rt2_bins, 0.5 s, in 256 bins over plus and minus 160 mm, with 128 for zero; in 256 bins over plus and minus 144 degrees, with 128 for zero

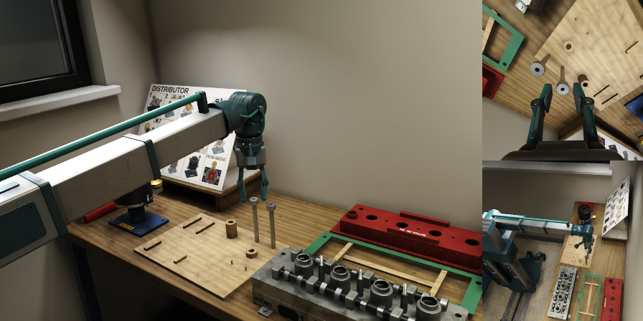R -6 -797 147, 0 0 -100, 74 67 0, 38. Base. Camera -609 -66 587, 62 -71 -34, -77 -63 -8

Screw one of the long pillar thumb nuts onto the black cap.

0 128 128 125 128 128 128 219 128 128 128
